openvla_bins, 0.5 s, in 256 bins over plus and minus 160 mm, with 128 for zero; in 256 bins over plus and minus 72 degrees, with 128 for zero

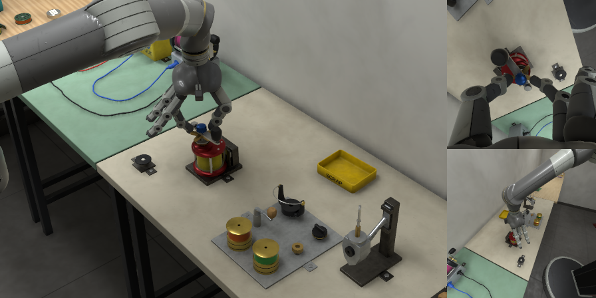R -55 -60 1774, 4 80 60, -100 5 0, 34, tips 0 -30 176, 30 115 165, 0 27 178, -30 119 162. Camera 1159, -4 -80 -60

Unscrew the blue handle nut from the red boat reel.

128 128 128 128 128 128 10 128 137 126 128 130 127 128 115 125 128 130 126
